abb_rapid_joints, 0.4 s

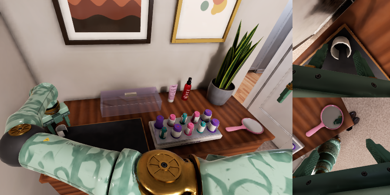R joints 100 55 -76 87 -141 139 160, 495 -355 250, 0 0 -100, 0 -100 0, 110. L joints 79 86 -89 61 123 -92 56, 344 695 54, 0 0 -100, 80 -59 0, 59. Torso joints 389. Base. Camera -56 275 638, 77 4 -64, 10 -99 6
T_ROB_R: MoveAbsJ [100.2,54.9,-76.1,87.4,-140.9,139.2,159.9], vmax, fine, tool0;
T_ROB_R: g_MoveTo 110.0;
T_ROB_L: MoveAbsJ [79.3,85.5,-89.0,61.5,123.1,-91.8,56.1], vmax, fine, tool0;
T_ROB_L: g_MoveTo 59.3;
Set_torso [389.3];
Set_base [0.0,0.0,0.0];

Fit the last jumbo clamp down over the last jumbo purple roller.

T_ROB_L: MoveAbsJ [77.9,85.1,-89.5,60.9,123.1,-89.5,54.8], vmax, fine, tool0;
Set_base [0.2,0.1,0.0];
